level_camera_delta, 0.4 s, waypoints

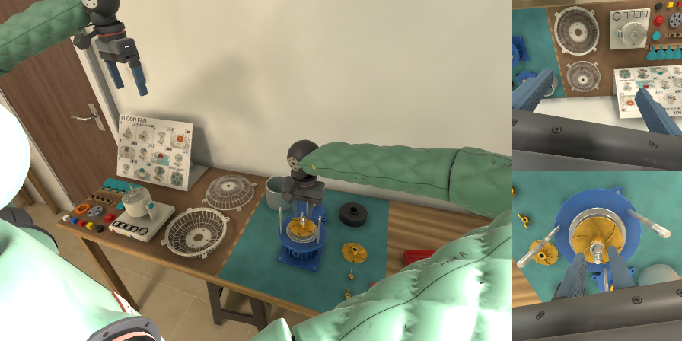R 92 617 602, 0 100 0, -93 0 38, 30. L -358 237 740, 0 100 0, -78 0 63, 110. Base. Camera 1571, -5 59 81, 100 8 0

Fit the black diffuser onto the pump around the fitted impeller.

R540440520500501500518 L500500500500499501500 B500500500
